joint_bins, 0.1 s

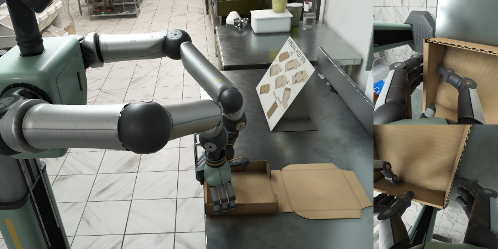R joints 102 26 -117 100 -56 7 -120, 536 -77 59, 5 18 -98, 25 -95 -16, 91, tips 0 -55 144, 23 52 147, 0 53 147, -23 53 146. L joints 95 5 -120 69 -72 34 -26, 510 47 24, -36 -3 -93, 93 2 -37, 16, tips 0 13 142, 23 -20 145, 0 -21 145, -23 -22 145. Torso joints 763. Base. Camera 507 -946 812, -5 86 -50, 100 2 -6

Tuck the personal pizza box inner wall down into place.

127 131 129 127 128 134 129 182 128 128 128 128 128 128 128 128 128 128 128 128 128 128 128 128 128 128 128 0 128 128 128 128 128 128 128 128 128 128 128 128 128 128 128 128
